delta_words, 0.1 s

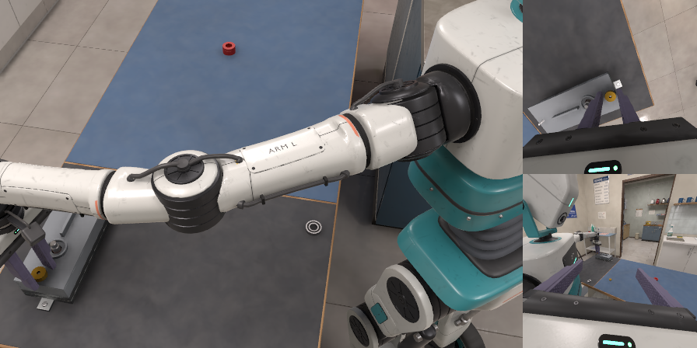R 482 455 915, -93 19 -31, -28 16 95, 128. L -390 806 443, -1 100 0, -44 0 -90, 34. Base. Camera 883, 0 77 64, 100 0 0

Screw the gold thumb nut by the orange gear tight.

R right 0 L right 0 close 22 B500500500
